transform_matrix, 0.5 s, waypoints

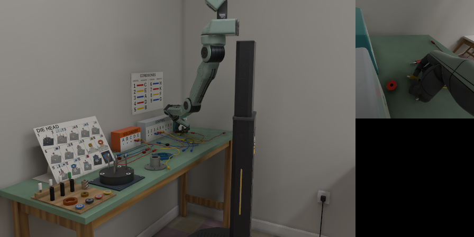R 413 -538 9, 15 -31 -94, -89 -45 0, 0, tips 23 41 129, 26 68 131, 8 52 78, -13 50 70. Base. Camera -264 1932 586, 27 -95 -18, -96 -28 0
matrix: 0.420 -0.895 0.154 0.413 -0.841 -0.447 -0.305 -0.538 0.342 -0.001 -0.940 0.009; gripper: 0.000; thumb: 0.023 0.041 0.129; index: 0.026 0.068 0.131; middle: 0.008 0.052 0.078; ring: -0.013 0.050 0.070
base: 0.000 0.000 0.000

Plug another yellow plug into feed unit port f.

matrix: 0.490 -0.854 0.173 0.385 -0.805 -0.520 -0.287 -0.547 0.335 0.002 -0.942 0.116; gripper: 0.001; thumb: 0.023 0.050 0.125; index: 0.026 0.060 0.127; middle: 0.008 0.052 0.077; ring: -0.013 0.052 0.068
base: 0.000 0.000 -0.001
